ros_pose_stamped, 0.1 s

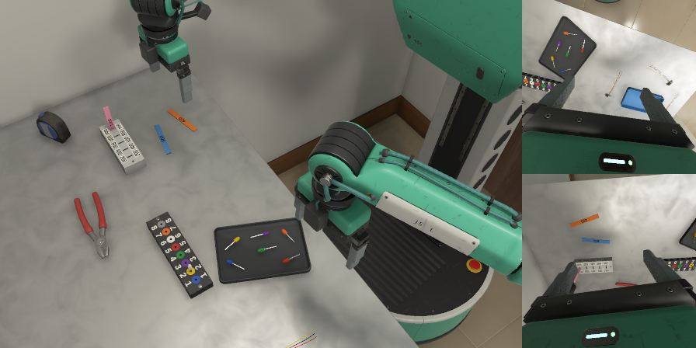R 550 -376 1019, 0 0 -100, 0 100 0, 110. L 568 114 1041, 0 0 -100, 0 100 0, 110. Camera 937 394 1809, -38 -46 -80, -77 64 0
right_pose: {position: {x: 0.5500, y: -0.3762, z: 1.0192}, orientation: {x: 0.000, y: -1.000, z: 0.000, w: 0.001}}
right_gripper: {position: 0.1100}
left_pose: {position: {x: 0.5682, y: 0.1137, z: 1.0413}, orientation: {x: 0.001, y: -1.000, z: 0.000, w: 0.001}}
left_gripper: {position: 0.1100}

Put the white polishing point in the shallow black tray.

right_pose: {position: {x: 0.5503, y: -0.3764, z: 1.0191}, orientation: {x: 0.000, y: -1.000, z: 0.000, w: 0.001}}
left_pose: {position: {x: 0.5685, y: 0.1134, z: 1.0415}, orientation: {x: 0.001, y: -1.000, z: 0.000, w: 0.001}}
left_gripper: {position: 0.0700}
